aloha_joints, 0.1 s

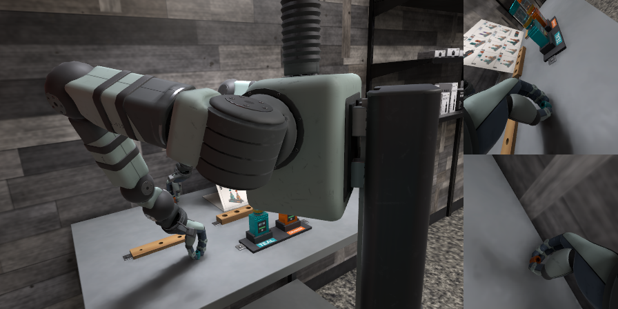R joints 103 17 14 69 15 4 -8, 651 -301 19, 1 0 -100, 97 -26 1, 8, tips 13 29 104, 20 50 105, 5 50 104, -9 34 50. L joints 110 5 26 116 -11 6 -86, 343 -14 20, -1 0 -100, 0 100 0, 8, tips 13 -30 104, 20 -51 105, 5 -50 105, -8 -34 52. Torso joints 806. Base. Camera -97 533 451, 48 -84 -24, -87 -48 -7
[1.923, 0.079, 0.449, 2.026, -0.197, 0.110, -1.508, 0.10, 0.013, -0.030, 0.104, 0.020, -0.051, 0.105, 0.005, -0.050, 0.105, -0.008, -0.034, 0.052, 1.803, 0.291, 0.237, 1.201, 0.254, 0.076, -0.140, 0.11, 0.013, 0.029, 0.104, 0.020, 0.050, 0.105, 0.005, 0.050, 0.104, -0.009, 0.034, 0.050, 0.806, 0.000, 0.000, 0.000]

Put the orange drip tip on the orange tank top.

[2.020, 0.108, 0.486, 2.092, -0.162, 0.085, -1.465, 0.00, 0.014, -0.039, 0.100, 0.019, -0.046, 0.103, 0.005, -0.046, 0.103, -0.008, -0.034, 0.050, 1.916, 0.311, 0.222, 1.320, 0.253, 0.081, -0.167, 0.00, 0.013, 0.036, 0.102, 0.019, 0.045, 0.104, 0.005, 0.047, 0.103, -0.009, 0.035, 0.049, 0.807, 0.000, 0.000, 0.000]
